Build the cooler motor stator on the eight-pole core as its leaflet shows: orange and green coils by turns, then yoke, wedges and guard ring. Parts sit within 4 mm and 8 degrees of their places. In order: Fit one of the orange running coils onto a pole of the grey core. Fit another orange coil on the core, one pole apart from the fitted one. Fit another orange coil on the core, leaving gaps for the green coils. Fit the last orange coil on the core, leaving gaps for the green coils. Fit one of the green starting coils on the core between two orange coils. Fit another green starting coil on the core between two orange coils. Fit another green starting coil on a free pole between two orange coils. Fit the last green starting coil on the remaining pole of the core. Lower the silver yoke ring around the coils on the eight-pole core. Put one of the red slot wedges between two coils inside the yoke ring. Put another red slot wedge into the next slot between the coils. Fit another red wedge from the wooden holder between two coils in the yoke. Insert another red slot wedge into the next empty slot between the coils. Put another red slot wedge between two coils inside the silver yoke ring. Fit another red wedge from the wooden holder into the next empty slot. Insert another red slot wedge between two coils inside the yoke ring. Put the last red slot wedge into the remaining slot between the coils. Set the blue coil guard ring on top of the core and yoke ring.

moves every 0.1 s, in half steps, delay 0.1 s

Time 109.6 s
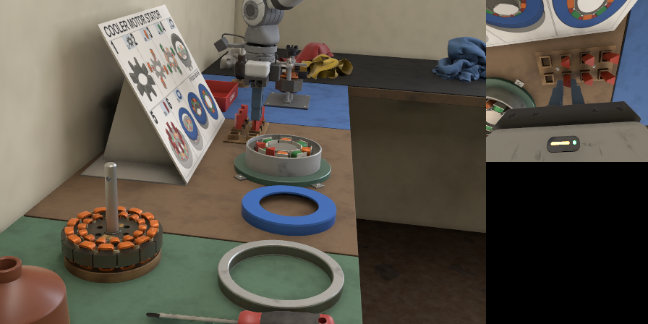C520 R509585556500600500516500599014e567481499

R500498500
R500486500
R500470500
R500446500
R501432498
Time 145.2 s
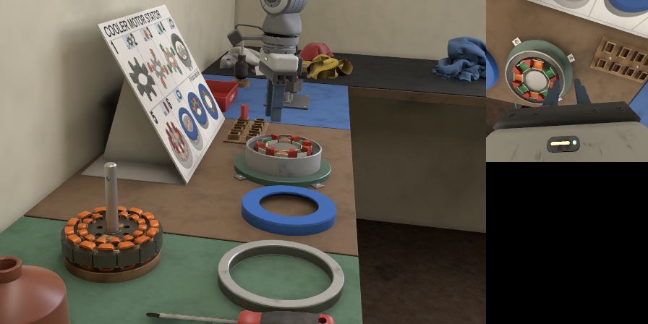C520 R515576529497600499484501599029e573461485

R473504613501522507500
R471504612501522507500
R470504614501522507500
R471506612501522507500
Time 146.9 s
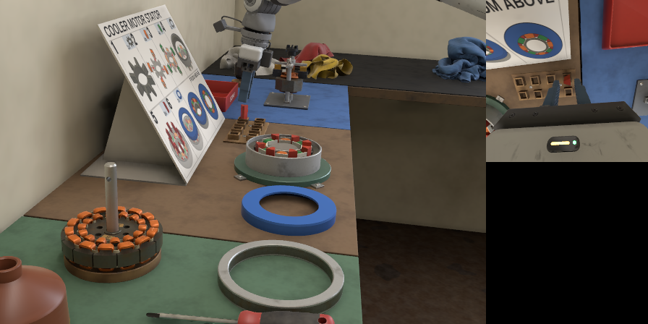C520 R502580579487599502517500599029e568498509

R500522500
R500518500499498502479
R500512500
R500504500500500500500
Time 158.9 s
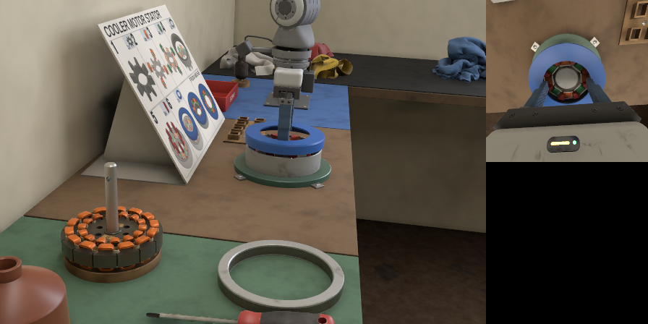C520 R521579506500600500515500599076e574452472

R500508500
R501510498
R501510498
R500510500
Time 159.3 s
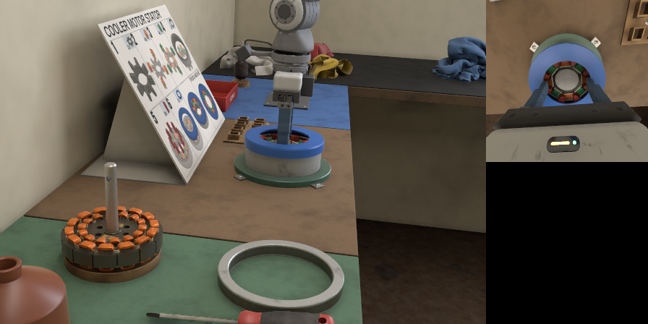C520 R521581505500600500515500599076e573453473

R500508500
R500506500
hold
R502500501500500500495
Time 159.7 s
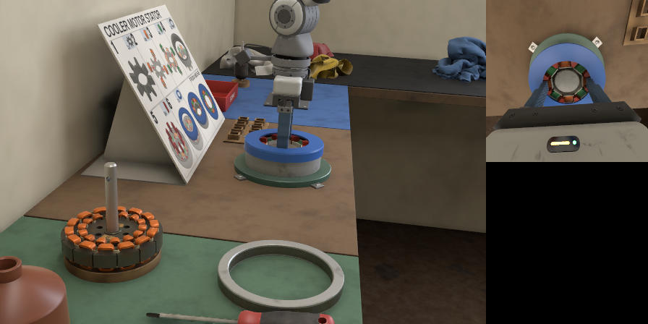C520 R521582505500600500515500599076e573454473

hold
hold
hold
hold
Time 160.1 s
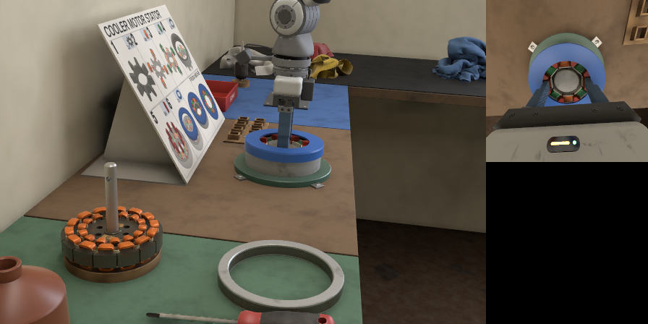C520 R521582506500600500515500599071e573454473

hold
R500486500
R500470500
R501446498
R504432497500500500539
R511418492
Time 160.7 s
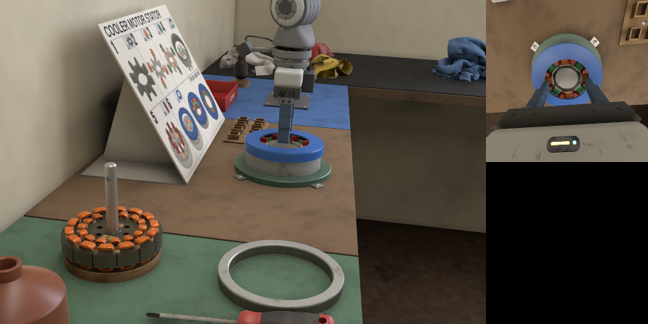C520 R521575505500600500515500599071e577449470

R523414487
R538418480
R547426476
R542444477
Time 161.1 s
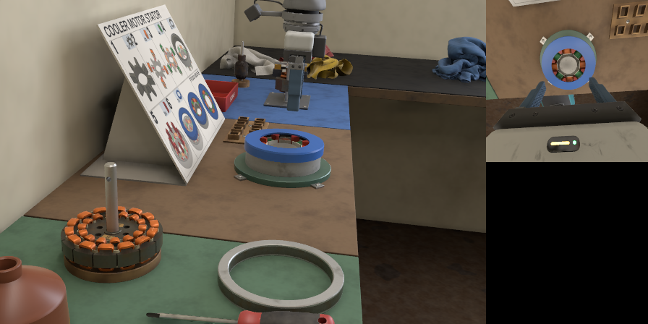C520 R526559503500600500515500599096e589440463

R530462482
R516484491
R506494497
hold
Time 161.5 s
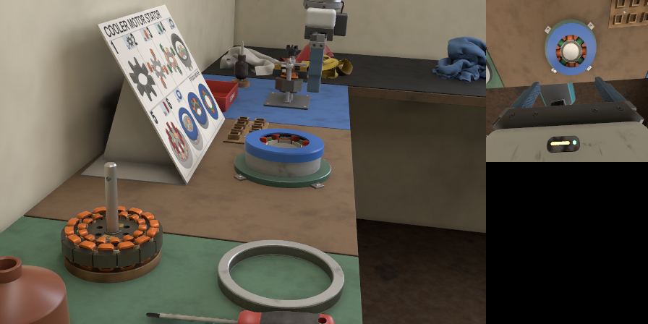C520 R532552499500600500515500599110e594437460

hold
hold
hold
hold
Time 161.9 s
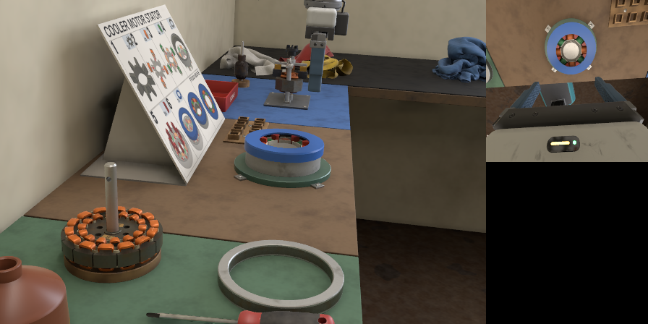C520 R532552499500600500515500599110e594437460

hold
hold
hold
hold
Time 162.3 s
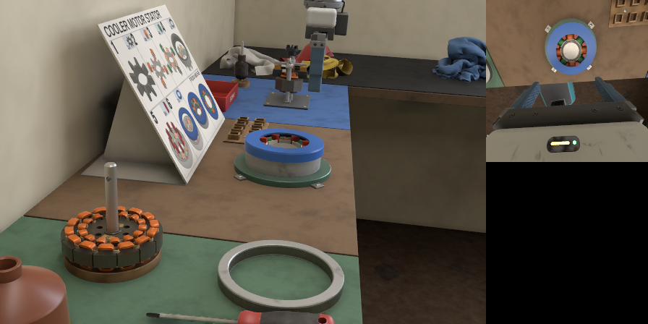C520 R532552499500600500515500599110e594437460

hold
hold
hold
hold
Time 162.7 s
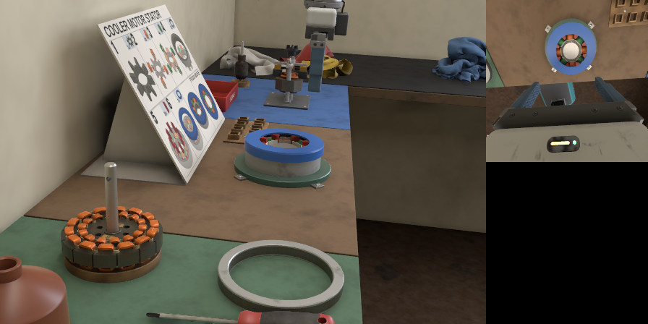C520 R532552500500600500515500599110e594437460

done
